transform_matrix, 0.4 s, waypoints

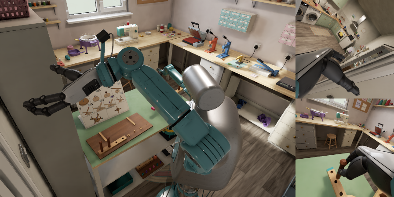R 411 -765 219, 42 6 -91, 15 -99 0, 3, tips 15 34 124, 16 60 125, 7 45 64. L 476 414 867, 100 5 -7, 7 -94 34, 96, tips 15 12 123, 21 -106 124, 4 -106 125. Base. Camera 141 712 1120, 19 -77 -60, -97 -26 3
right matrix: 0.897 0.151 0.415 0.411 0.138 -0.988 0.062 -0.765 0.420 0.002 -0.908 0.219; gripper: 0.003; thumb: 0.015 0.034 0.124; index: 0.016 0.060 0.125; middle: 0.007 0.045 0.064
left matrix: 0.049 0.068 0.996 0.476 0.340 -0.939 0.048 0.414 0.939 0.337 -0.069 0.867; gripper: 0.096; thumb: 0.015 0.012 0.123; index: 0.021 -0.106 0.124; middle: 0.004 -0.106 0.125
base: 0.000 0.000 0.000

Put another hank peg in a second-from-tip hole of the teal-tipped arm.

right matrix: 0.896 0.151 0.418 0.411 0.142 -0.988 0.054 -0.763 0.421 0.011 -0.907 0.209; gripper: 0.000; thumb: 0.017 0.048 0.119; index: 0.018 0.046 0.120; middle: 0.007 0.045 0.063
